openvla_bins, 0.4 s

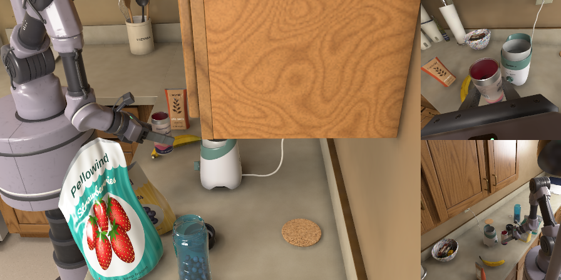R -134 -11 1374, 72 22 65, 53 43 -73, 50. Camera 861, -6 -84 -53

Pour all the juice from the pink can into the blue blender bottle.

154 92 69 141 156 143 102
